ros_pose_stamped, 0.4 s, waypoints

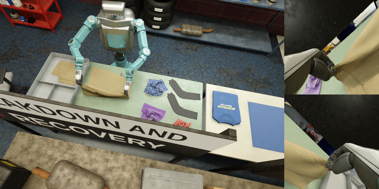R 705 -277 210, 24 -2 -97, 97 -9 24, 0, tips 21 44 122, 22 59 126, 4 49 123. L 729 152 108, 24 -2 -97, -97 9 -24, 0, tips 15 -41 122, 20 -56 125, 3 -54 124. Base. Camera 1509 266 1585, -46 3 -89, -4 100 5
right_pose: {position: {x: 0.7055, y: -0.2770, z: 0.2101}, orientation: {x: 0.735, y: 0.667, z: 0.080, w: 0.089}}
right_gripper: {position: 0.0000}
right_thumb: {thumb_x: 0.0210, thumb_y: 0.0436, thumb_z: 0.1223}
right_index: {index_x: 0.0216, index_y: 0.0586, index_z: 0.1260}
right_middle: {middle_x: 0.0042, middle_y: 0.0493, middle_z: 0.1226}
left_pose: {position: {x: 0.7287, y: 0.1516, z: 0.1083}, orientation: {x: -0.669, y: 0.733, z: -0.089, w: 0.083}}
left_gripper: {position: 0.0000}
left_thumb: {thumb_x: 0.0152, thumb_y: -0.0412, thumb_z: 0.1224}
left_index: {index_x: 0.0202, index_y: -0.0562, index_z: 0.1249}
left_middle: {middle_x: 0.0033, middle_y: -0.0538, middle_z: 0.1240}
base: {forward: 0.0000, left: 0.0000, turn_left: 0.000}

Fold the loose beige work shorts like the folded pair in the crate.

right_pose: {position: {x: 0.6556, y: -0.2715, z: 0.2233}, orientation: {x: 0.732, y: 0.664, z: 0.103, w: 0.111}}
right_thumb: {thumb_x: 0.0202, thumb_y: 0.0724, thumb_z: 0.1064}
right_index: {index_x: 0.0192, index_y: 0.0331, index_z: 0.1141}
right_middle: {middle_x: 0.0045, middle_y: 0.0448, middle_z: 0.1198}
left_pose: {position: {x: 0.7031, y: 0.1558, z: 0.1154}, orientation: {x: -0.666, y: 0.730, z: -0.112, w: 0.102}}
left_thumb: {thumb_x: 0.0193, thumb_y: -0.0701, thumb_z: 0.1073}
left_index: {index_x: 0.0192, index_y: -0.0345, index_z: 0.1145}
left_middle: {middle_x: 0.0048, middle_y: -0.0444, middle_z: 0.1194}
base: {forward: -0.0002, left: 0.0000, turn_left: 0.000}
